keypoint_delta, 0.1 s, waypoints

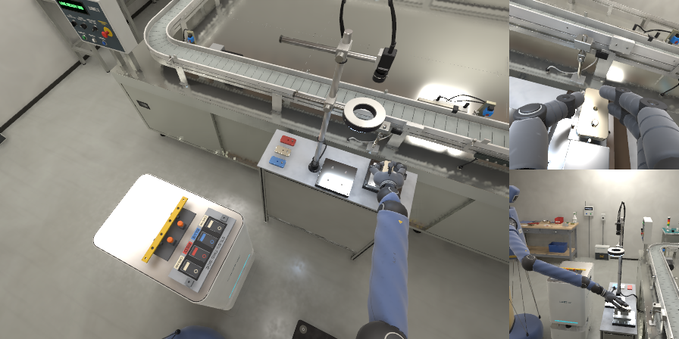R 528 1033 599, 37 49 79, 93 -18 -33, 29, tips 0 -27 175, 15 17 175, -15 32 178. Base. Camera 1111, -6 86 50, 100 7 0

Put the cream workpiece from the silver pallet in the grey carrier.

R500488501515496495487502504t500512496i500499500m500481495 B500500500
